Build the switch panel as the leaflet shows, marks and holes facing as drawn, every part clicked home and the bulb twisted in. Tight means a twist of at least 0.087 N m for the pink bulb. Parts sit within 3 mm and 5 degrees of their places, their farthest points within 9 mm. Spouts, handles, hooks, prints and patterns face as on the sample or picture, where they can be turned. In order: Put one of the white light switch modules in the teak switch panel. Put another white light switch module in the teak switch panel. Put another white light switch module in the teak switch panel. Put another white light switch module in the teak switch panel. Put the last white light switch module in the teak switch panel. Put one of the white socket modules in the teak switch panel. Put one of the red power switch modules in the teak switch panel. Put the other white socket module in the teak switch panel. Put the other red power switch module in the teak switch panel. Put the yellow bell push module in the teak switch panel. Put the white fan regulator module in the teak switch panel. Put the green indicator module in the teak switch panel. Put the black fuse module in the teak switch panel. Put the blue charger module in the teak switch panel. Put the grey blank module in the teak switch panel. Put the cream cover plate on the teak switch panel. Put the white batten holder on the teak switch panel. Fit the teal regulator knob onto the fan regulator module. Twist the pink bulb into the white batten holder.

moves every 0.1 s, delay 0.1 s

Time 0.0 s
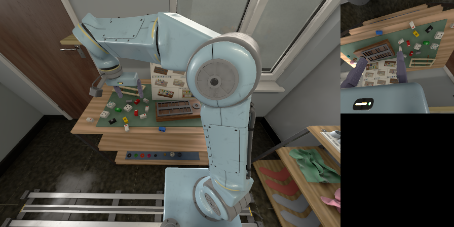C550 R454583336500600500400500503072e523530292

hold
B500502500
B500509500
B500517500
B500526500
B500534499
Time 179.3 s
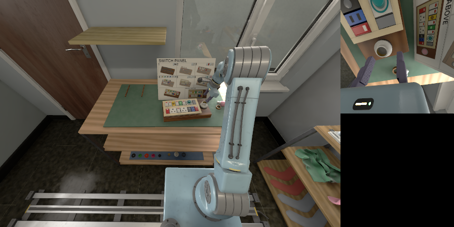C550 R564636397467594510497489599052e556547326

R549512503501508518500
R548512503500508518500
R547512503500507517500
R548512503499507518500
R547513503499507518500
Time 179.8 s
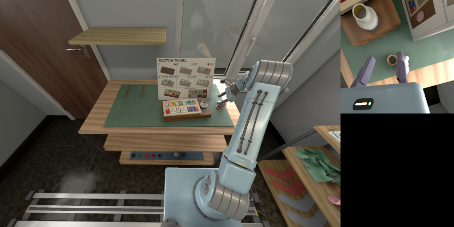C550 R593643399438577518517490598052e588564331

R544513503499506517500
R535513504499505515500
R525513504499504512500
R511511504499503508500
R501508503499501504500
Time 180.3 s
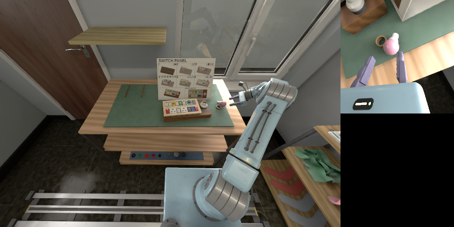C550 R611649400423559523528498596052e605581332

R497504502
hold
hold
hold
hold
R497502501
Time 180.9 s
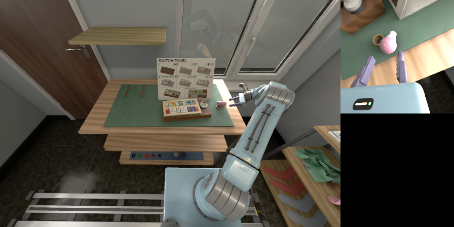C550 R611652401421556523528500596052e606585333

R494505502
R489508503
R485510504
R483512505
R484512504
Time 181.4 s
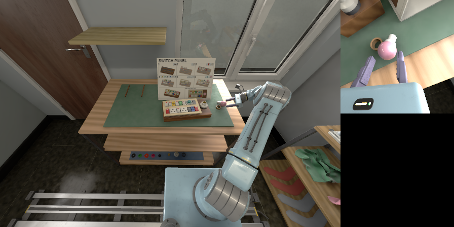C550 R606655403421556523528500596052e604585335

R488509503
R492505502
R496502500
R498501499500500500484
hold
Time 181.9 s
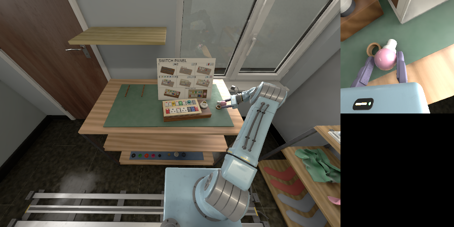C550 R601659404421556523528500596052e602585337

hold
hold
hold
R500500500501500500492
R500499500
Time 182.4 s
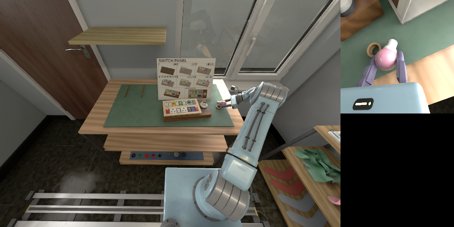C550 R601659404421556523528500596042e602585337

R500495500
R499490500500500499500
R494485498500498494500
R487482496501496487500
R479479494502492479500
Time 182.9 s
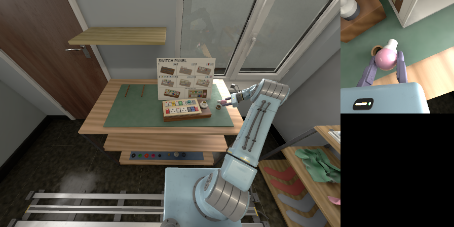C550 R599654403424561523526497596042e599581336

R474479493502489473500
R470478492501486469500
R468477490500484466500
R469477490498483466500
R468477490496482467500
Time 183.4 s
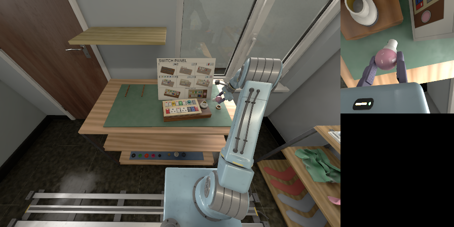C550 R584642399463592510497488599042e573556332

R468476490493482468500
R468476490491481468500
R470479491489481470500
R470483491488482471500
R476494493489486476500
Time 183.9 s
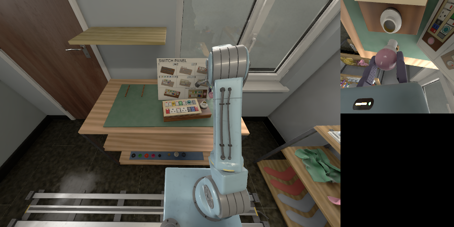C550 R567629394519598492462514591042e541546326

R481504495490490482500
R489511498494494489500
R495512499
R499509499499500499500
hold
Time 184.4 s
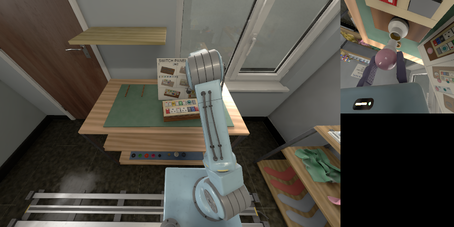C550 R560632392542590486456534583042e526550327

hold
hold
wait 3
R500505500
R500509500
R500511501
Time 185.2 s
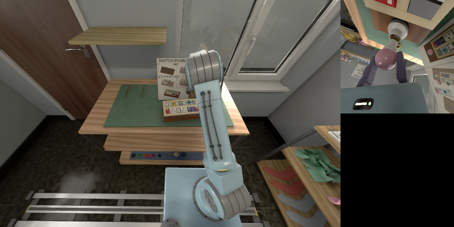C550 R560634392542589485456534583042e526551328

R501511500
R501511500
R500509500
R500505500
R500503500
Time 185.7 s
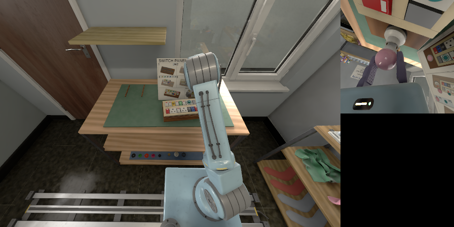C550 R560639392542589485456535583042e525553330

hold
hold
R500503500500502500500
R501504500500505500500
R502504501500510501500
R502504501501514501500
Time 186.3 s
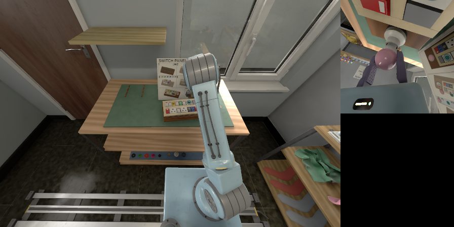C550 R561639392542589482461535585042e525554330

R503504500501518500500
R503504500501521500500
R504504500500521500500
R504503500500521500500
R504503500501522500500
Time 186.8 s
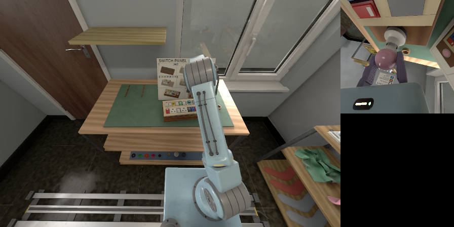C550 R562639392533589469493535593042e527559335

R504503500501521500500
R503503500500520500500
R503503500501517500500
R502503500501512500500
R502503500501507500500
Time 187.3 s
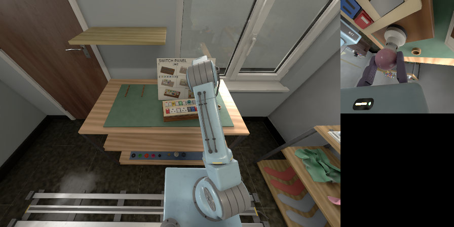C550 R563639391519589459527535590042e530564340

R501503501
hold
hold
R501503501501502499500
R501504501500503499500
hold
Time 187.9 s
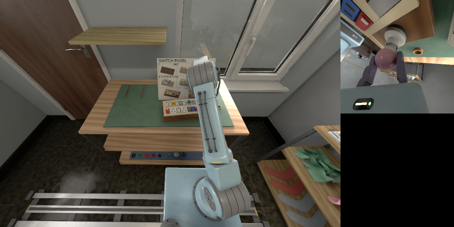C550 R564639391518589459530535589042e531564340

R501504501501501500500
hold
hold
R501502501
R501501501501501499510
hold
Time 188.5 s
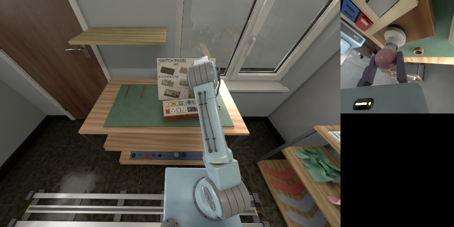C550 R564639391517589458531535588042e531564340

R500500500
hold
hold
R500500501
R500499503
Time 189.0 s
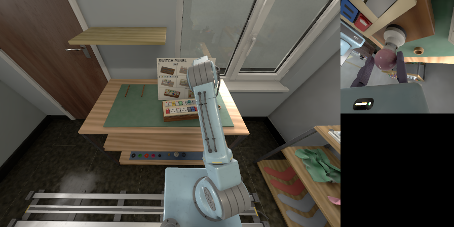C550 R564639391518589459532534588052e531564340

R499492506
R498484507
R498477505
R499473502
R500468500
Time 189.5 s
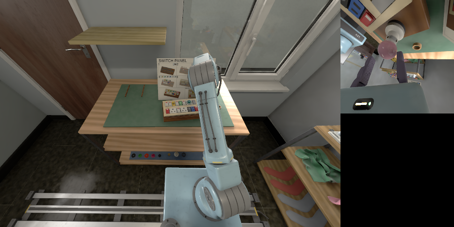C550 R563630394518590459532534588052e532562339

R500464500
R500466500
R500472500
R500481500
R500489500
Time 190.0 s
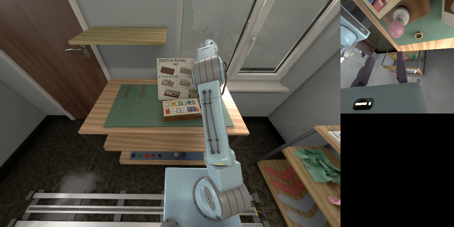C550 R563614394518590459532534588052e534559336

R500496500
hold
R500500500
hold
hold
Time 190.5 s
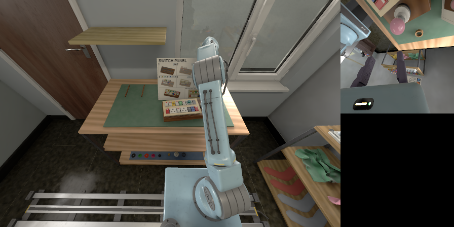C550 R563612394518589459532534588052e534558336

hold
hold
hold
hold
hold
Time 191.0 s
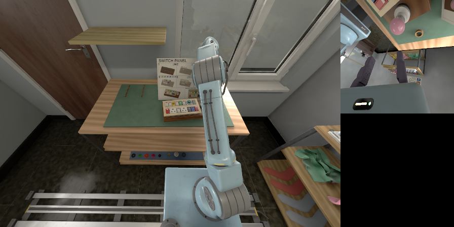C550 R563612394518589459532534588052e534558336

done
